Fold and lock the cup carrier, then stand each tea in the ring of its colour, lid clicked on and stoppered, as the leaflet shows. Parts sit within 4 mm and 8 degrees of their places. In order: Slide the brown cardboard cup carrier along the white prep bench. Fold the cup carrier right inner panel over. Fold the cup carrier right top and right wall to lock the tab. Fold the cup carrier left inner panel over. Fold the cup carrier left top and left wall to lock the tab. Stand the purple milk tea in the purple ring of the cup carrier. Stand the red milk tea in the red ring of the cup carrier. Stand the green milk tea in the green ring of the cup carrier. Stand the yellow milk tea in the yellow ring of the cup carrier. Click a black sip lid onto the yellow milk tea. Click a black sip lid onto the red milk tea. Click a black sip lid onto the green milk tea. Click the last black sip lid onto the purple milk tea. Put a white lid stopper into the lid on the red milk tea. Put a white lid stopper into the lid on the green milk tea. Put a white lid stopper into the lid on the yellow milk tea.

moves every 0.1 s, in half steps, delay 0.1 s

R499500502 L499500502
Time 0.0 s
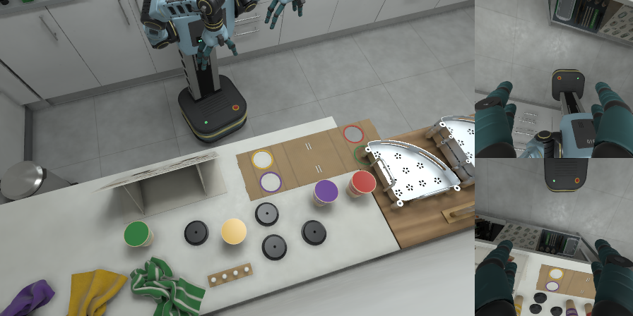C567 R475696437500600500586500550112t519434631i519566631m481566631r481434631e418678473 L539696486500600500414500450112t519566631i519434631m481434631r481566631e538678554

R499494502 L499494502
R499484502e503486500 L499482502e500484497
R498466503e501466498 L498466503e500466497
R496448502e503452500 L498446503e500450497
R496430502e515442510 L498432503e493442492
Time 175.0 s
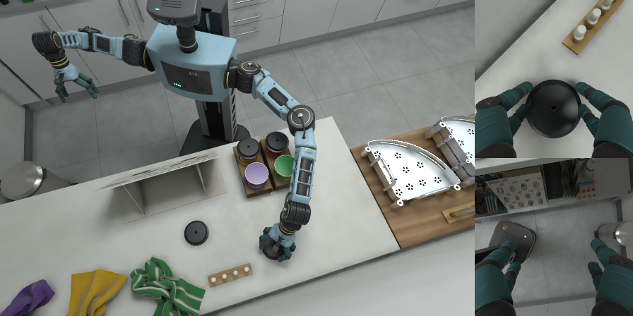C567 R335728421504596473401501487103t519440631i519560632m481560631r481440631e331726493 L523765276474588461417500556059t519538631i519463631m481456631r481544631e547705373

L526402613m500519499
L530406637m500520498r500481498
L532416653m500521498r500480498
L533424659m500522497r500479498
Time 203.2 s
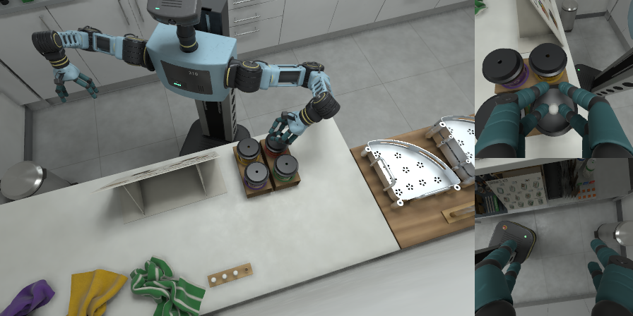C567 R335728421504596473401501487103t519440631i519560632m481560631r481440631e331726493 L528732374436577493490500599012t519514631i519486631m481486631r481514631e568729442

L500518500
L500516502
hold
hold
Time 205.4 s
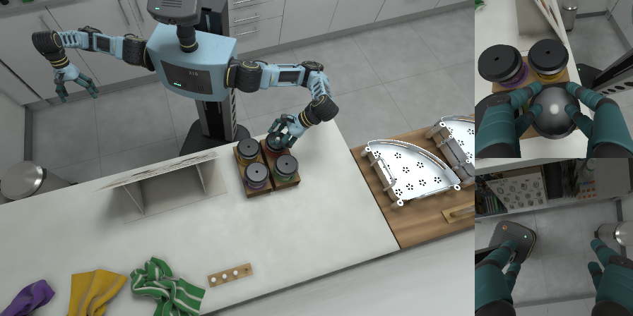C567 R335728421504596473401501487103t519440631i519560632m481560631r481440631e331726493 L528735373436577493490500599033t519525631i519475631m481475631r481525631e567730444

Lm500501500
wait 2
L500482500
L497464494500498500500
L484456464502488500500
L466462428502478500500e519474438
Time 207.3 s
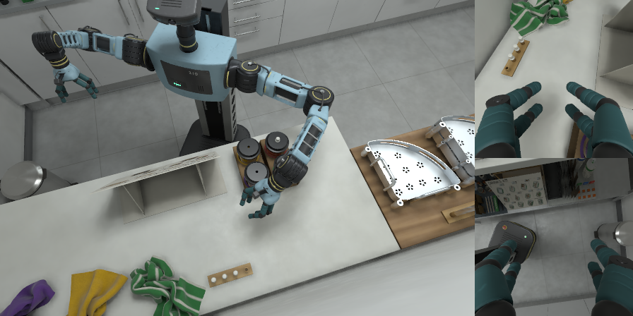C567 R335728421504596473401500487103t519440631i519560632m481560631r481440631e331726493 L502738303446577466445498583034t519525631i519475631m481475631r481525631e564709394

L449540330490462504500e406486389
L451542330488462504500e392496391
L454548333489460506500e381510399
L457552343487462506500e373518411
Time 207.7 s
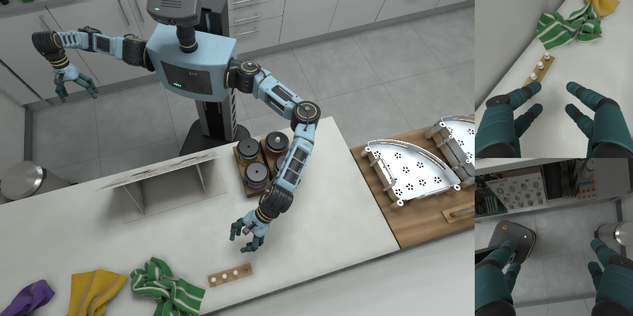C567 R335728421504596473401500487103t519440631i519560632m481560631r481440631e331726493 L494744277451574454431498572034t519525631i519475631m481475631r481525631e550706376

L466554372489464506500
L477550406490470504500
L487534445492478501500
hold
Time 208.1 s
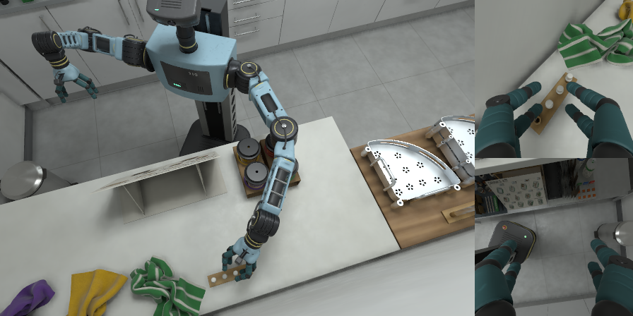C567 R334728421504596473401501487103t519440631i519560632m481560631r481440631e331726493 L488752257457571444419498559034t519525631i519475631m481475631r481525631e532709364

L501508492
hold
hold
hold
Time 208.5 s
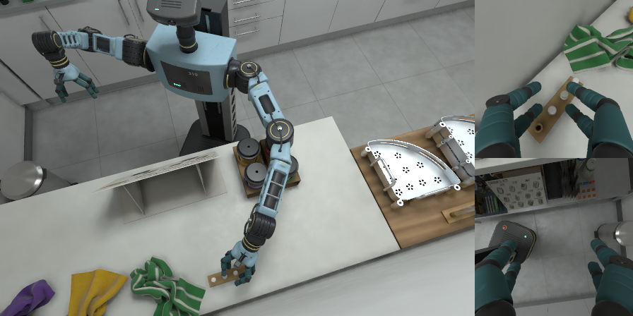C567 R334728421504596473401501487103t519440631i519560632m481560631r481440631e331726493 L488754255460570441417500556034t519525631i519475631m481475631r481525631e528710362

L502516500
L502532500
L502546500
L502550502
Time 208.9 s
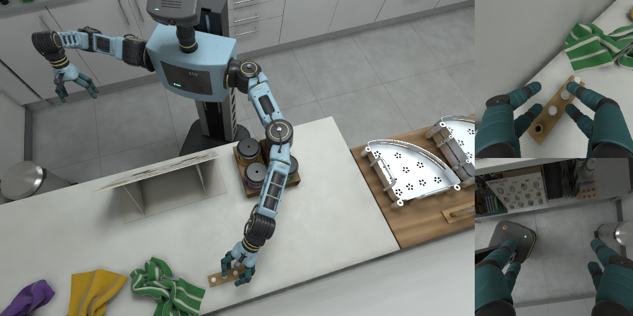C567 R334728421504596473401501487103t519440631i519560632m481560631r481440631e331726493 L488756255460570441417500556034t519525631i519475631m481475631r481525631e528711362

L502538502
hold
hold
Lt500494500i500506500m500506500r500494500
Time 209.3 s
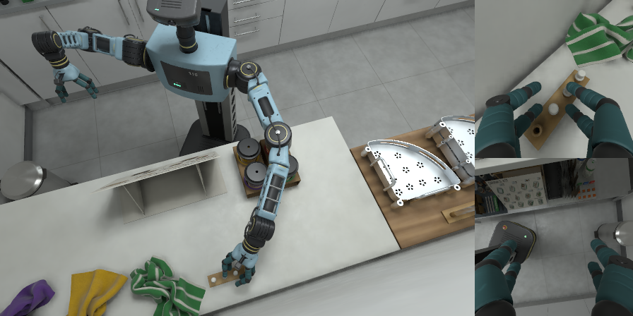C567 R334728421504596473401501487103t519440631i519560632m481560631r481440631e331726493 L488762255460570441417500556034t519525631i519475631m481475631r481525631e527714362

Lt500498500i500502500m500502500r500498500
Lt500495498i500507498m500507498r500493498
Lt500495500i500505500m500505500r500495500
hold
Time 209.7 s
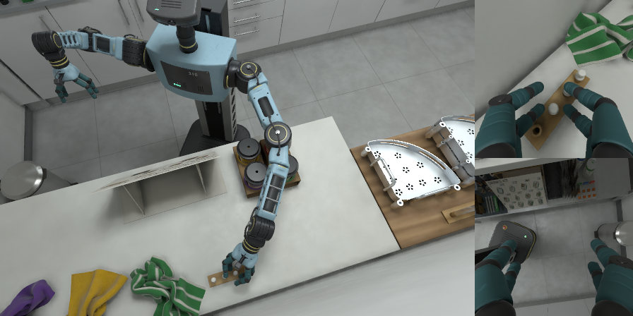C567 R334728421504596473401501487103t519440631i519560632m481560631r481440631e331726493 L488762255460570441417500556025t519520630i519479630m481480630r481521630e527714362

Li500503501m500503501r500497501
Lt500496500i500504500m500504500r500496500
Lt500497499i500503499m500503499r500497499
Lt500494498i500508497m500508497r500492497
Lt500499500i500502500m500502500r500498500
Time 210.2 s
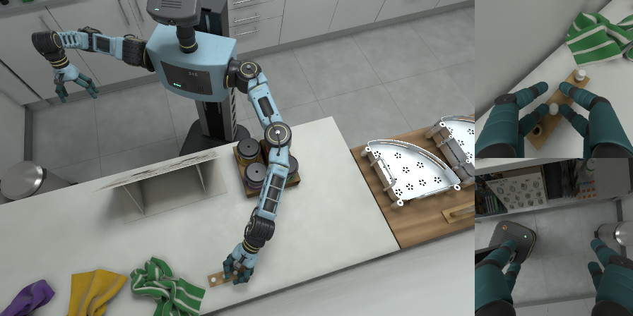C567 R334728421504596473401501487103t519440631i519560632m481560631r481440631e331726493 L488762255460570441417500556013t519514631i519485630m481485631r481515630e527714362

Lt500497499i500505498m500506498r500494498
Lt500495498i500508497m500510496r500490496
Lt500494497i500509496m500512495r500489495
Lm500511496r500489496
Lt500506503i500493504m500499502r500501502
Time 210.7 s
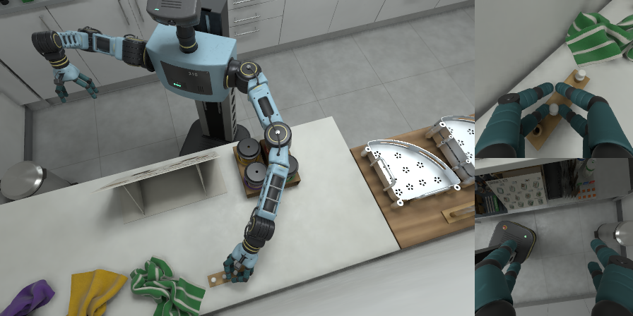C567 R334728421504596473401501487103t519440631i519560632m481560631r481440631e331726493 L488762255460570441417500556000t519508628i519493627m481487630r481513630e527714362

Lm500498502
hold
hold
hold
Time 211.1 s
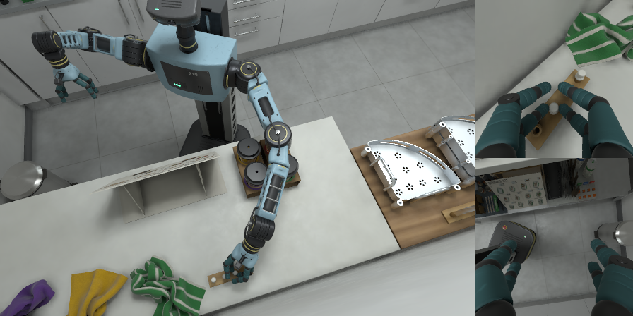C567 R334728421504596473401501487103t519440631i519560632m481560631r481440631e331726493 L488762255460570441417500556010t519514631i519488631m481485632r481515632e527714362

Li500499500m500501499
L501498504r500499499
hold
hold
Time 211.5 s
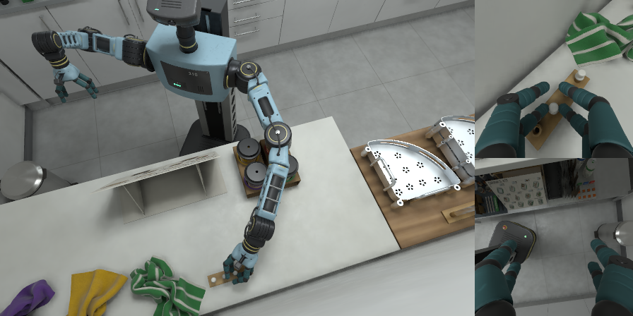C567 R334728421504596473401501487103t519440631i519560632m481560631r481440631e331726493 L488762255460570441417500556012t519514631i519486631m481485631r481515631e527714362

hold
L501480504
L503460508500502500500m500501500
L517440534498506500500
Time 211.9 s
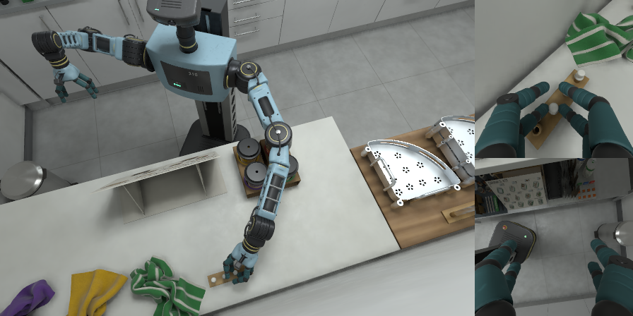C567 R334728421504596473401501487103t519440631i519560632m481560631r481440631e331726493 L488761255460570441417500556012t519514631i519486631m481485631r481515631e528714362

L537430565498512500500
L555430603500516500500m500502499
L571432631500518502500r500499500
L580438649500520502500
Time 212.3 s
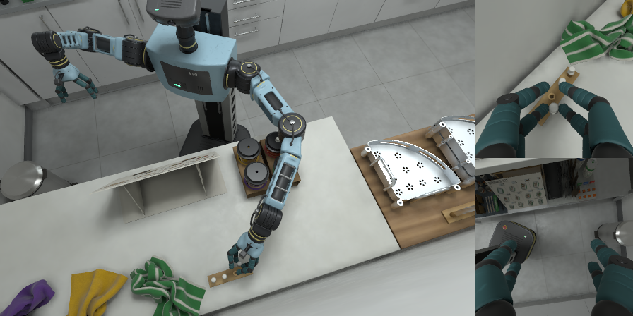C567 R334728421504596473401501486103t519440631i519560632m481560631r481440631e331726493 L493751264457569442420501560012t519514631i519486631m481486631r481515631e539709367

L583442657500520502500
L584446659502522500500
L584448661502522500500
L586452661502524500500r500498499
